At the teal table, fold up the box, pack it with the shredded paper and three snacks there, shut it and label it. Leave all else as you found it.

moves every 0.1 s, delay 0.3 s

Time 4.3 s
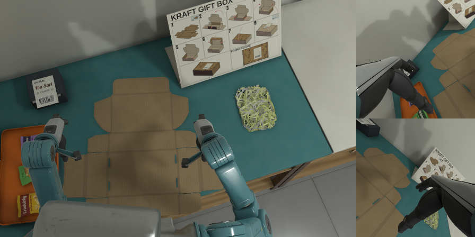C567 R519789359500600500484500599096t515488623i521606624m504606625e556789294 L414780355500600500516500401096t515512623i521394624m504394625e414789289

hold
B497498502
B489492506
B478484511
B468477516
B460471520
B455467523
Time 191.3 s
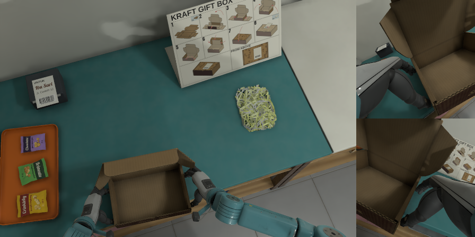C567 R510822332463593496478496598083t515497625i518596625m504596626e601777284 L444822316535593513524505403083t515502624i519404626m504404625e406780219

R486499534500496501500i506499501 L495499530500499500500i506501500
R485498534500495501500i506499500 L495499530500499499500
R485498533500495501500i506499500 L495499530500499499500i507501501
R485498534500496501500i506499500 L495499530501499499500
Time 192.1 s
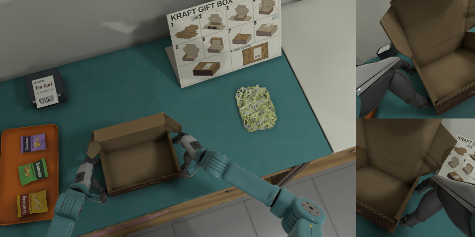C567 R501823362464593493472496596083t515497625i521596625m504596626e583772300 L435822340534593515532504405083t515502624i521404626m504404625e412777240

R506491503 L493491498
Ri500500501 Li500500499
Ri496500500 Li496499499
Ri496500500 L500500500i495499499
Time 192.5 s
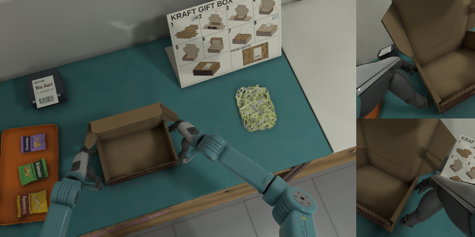C567 R501820369463593492468496595083t515497625i526595625m504596626e582769303 L431820345534593516533504406083t515502624i526405626m504404625e411775243

R502496500 L499497499
R507478502i498501500e511490505 L495482498e489492499
R513461505500502500500e518484507 L489466497500500501500
R523461512501509502500e521487502 L481462494501500503500
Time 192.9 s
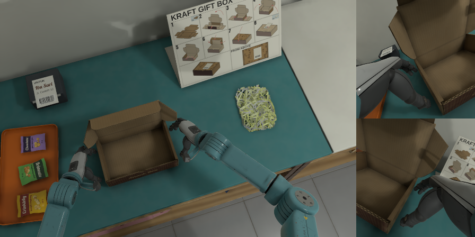C567 R501819369463593492468496595083t515497625i522595626m504596626e582769303 L431819345534593516532504405083t515502624i521404625m504404625e411775242

R531471518502517505500 L474468491502499505500
R535482523502522506500 L466478488504498508500
R535490525502525507500 L461487487505498510500
R534494525503526507500 L460493486505498511500
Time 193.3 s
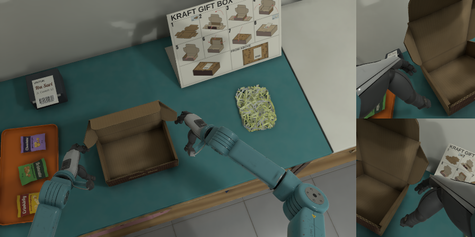C567 R510804375459591498481493598084t515497625i521596626m504596626e590764304 L423805343530594518533507406083t515502624i521404625m504404625e403770240

R535495525503526507500 L459494486505498512500
R535495525503527507500 L459493486506498512500
R532496523502525506500e497505497 L462494487506498511500
R519497514502515504500 L476496492503499507500
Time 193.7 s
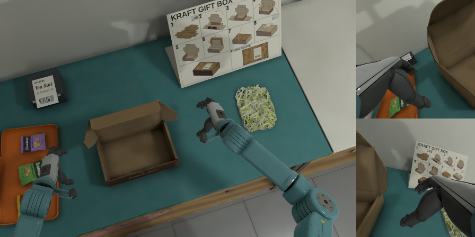C567 R523801385453587515514490599084t515497625i521596626m504596626e594767301 L408801338516596525533518408083t515502624i521404625m504404625e396767230

R506498505501506501500
R501501501
L500501500
hold
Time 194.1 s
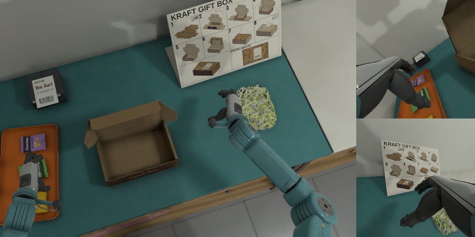C567 R534799393453583531543490590084t515497625i521596626m504596626e593768300 L395798333503595531532528410083t515502624i521404625m504404625e392765224

R498500498 L499500498 B501499500
R497500497 L498500497 B502497500
R496500496 L496500496 B503495500
R494500494 L495500495 B503493500
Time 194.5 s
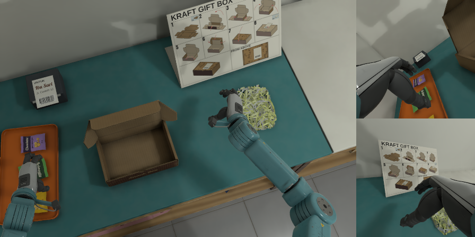C567 R533799393454583531543490590084t515497625i521596626m504596626e593768300 L395799333503595530532528409083t515502624i521404625m504404625e392765224

R493500492 L493500493 B504491500
R492500491 L491500491 B506490500
R491501491 L491500490 B507489500
R489501490 L490501490 B507487500
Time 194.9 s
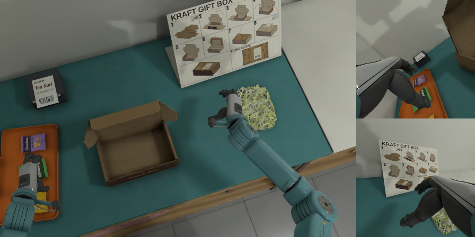C567 R534799393454583531543490590084t515497625i521596626m504596626e595769302 L395798333503595530532528410083t515502624i521404625m504404625e393764224

R489500489 L490500489 B507487500
R490500489 L490499488 B507487500
R489500489 L489500489 B507487500
R489500489 L489501490 B507488500
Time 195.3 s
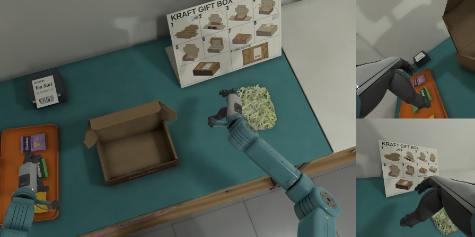C567 R533799393454583531543490590084t515497625i521596626m504596626e598771305 L395799333503595530532528409083t515502624i521404625m504404625e395762224

R491500490 L491501490 B506489500
R491500491 L491500491 B505489500
R492500492 L492499492 B505491500
R495500494 L494500494 B504493500
